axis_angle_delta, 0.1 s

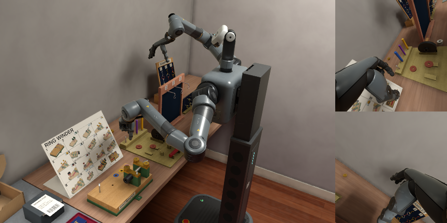R 500 -67 432, 0 0 -100, 100 0 0, 96, tips 17 -13 122, 29 106 123, 6 107 125, -18 107 121. L 390 381 166, 0 -1 -100, -80 59 -1, 26, tips 17 -18 124, 26 -75 125, 6 -44 75, -13 -40 66. Base. Camera -501 1527 1069, 44 -76 -47, -85 -52 4

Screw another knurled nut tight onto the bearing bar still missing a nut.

right position: 0.0 0.0 0.0; thumb: 0.0 0.0 0.0
left position: 3.7 -3.8 -0.6; rotation: 0.00 0.00 1.00 3.0; gripper: 2.6; thumb: 0.0 0.0 0.0; index: -0.1 0.0 0.0; middle: 0.0 0.0 0.0; ring: 0.0 0.0 -0.1
base: 0.0 0.0 0.0
